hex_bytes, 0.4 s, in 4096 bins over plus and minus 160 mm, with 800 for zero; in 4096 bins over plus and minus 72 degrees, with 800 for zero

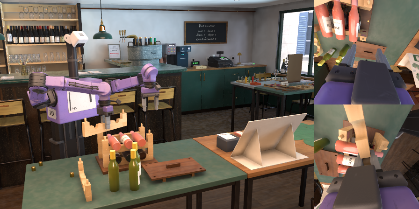R -300 479 1577, 0 100 -1, -72 0 70, 24. L -45 386 1607, 0 100 0, 93 0 36, 61. Base. Camera 1507, 0 22 98, 100 2 0

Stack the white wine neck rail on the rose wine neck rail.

4898747877F67FE9AFFFF8008008008008008005B1800800800
